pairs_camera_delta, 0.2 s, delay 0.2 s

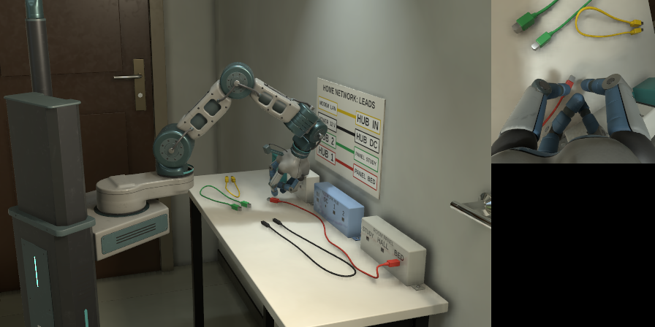R 111 85 1959, -33 74 58, 72 -20 66, 17, tips 0 -20 158, 32 0 157, 0 16 157, 12 0 137. Base. Camera 666, 0 -96 -28

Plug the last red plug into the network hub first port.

position x=-3 y=+2 z=+1 rotation rx=-8.5 ry=-3.6 rz=-11.0 grip=+1 thumb thumb_x=+0 thumb_y=+0 thumb_z=+0 index index_x=+0 index_y=+0 index_z=+0 middle middle_x=+0 middle_y=+0 middle_z=+0 ring ring_x=+0 ring_y=+0 ring_z=+0 | base forward=+0 left=+0 turn_left=+0.0
